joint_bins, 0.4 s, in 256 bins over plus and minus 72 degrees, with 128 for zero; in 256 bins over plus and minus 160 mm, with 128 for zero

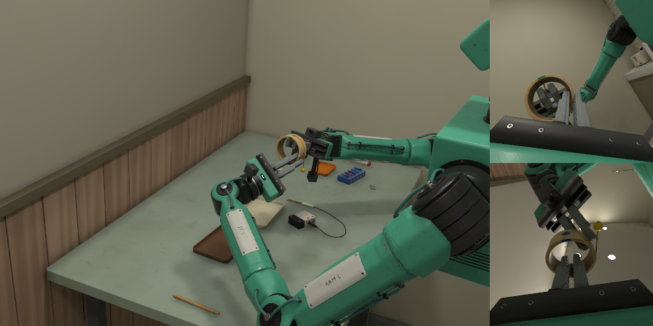R joints 40 49 -49 109 -11 39 76, 544 -94 329, 9 95 30, -99 11 -7, 8. L joints 39 11 -39 84 -40 76 -119, 519 -71 299, -47 -81 35, -75 16 -64, 8. Torso joints 688. Camera -55 1201 891, 45 -80 -40, -86 -51 5

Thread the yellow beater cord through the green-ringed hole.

128 128 128 128 128 128 128 0 128 128 128 128 128 128 128 1 128
